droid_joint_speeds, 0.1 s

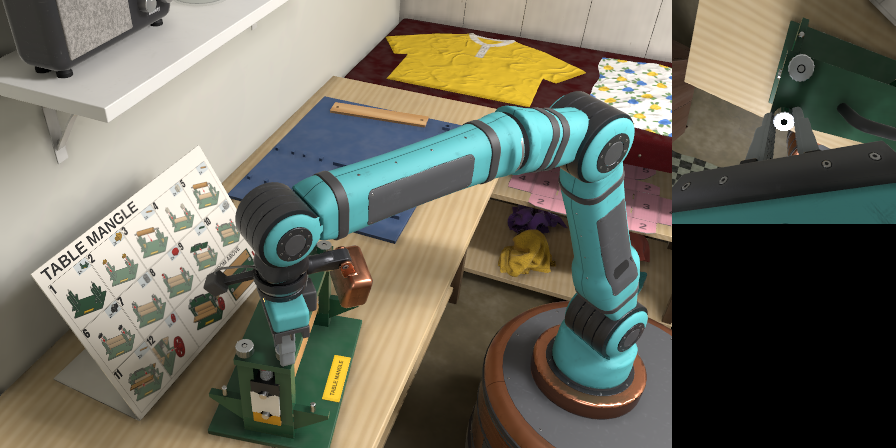R joints -50 20 70 0 89 -167, 573 617 211, 0 0 -100, 60 -80 0, 23. Base. Camera 299 1205 934, 25 -75 -61, -94 -33 1

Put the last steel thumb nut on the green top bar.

[0.00, 0.00, 0.01, 0.00, -0.02, 0.00, 0.87, 0.000, 0.000, 0.00]
